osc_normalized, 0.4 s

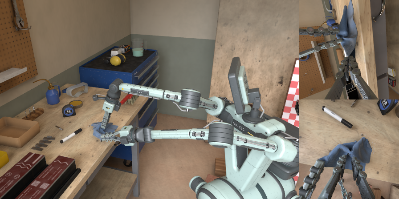R 661 -407 218, 20 -30 -93, -66 -75 10, 18. L 690 -322 193, 62 -72 -31, -25 19 -95, 1. Camera 979 731 926, -40 -80 -44, -89 45 0

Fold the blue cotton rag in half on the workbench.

[-0.330, -0.133, -0.067, 0.091, -0.076, 0.002, 0.69, 0.001, 0.002, -0.002, 0.000, 0.000, 0.000, 1.00]
